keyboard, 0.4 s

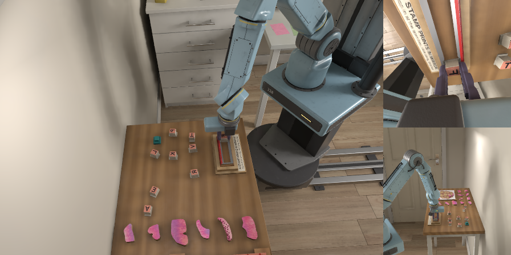R 90 759 547, 0 100 0, -100 0 -5, 21. Base. Camera 809, -3 79 61, 100 4 0

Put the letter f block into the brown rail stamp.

> d1 r1 s16 x21
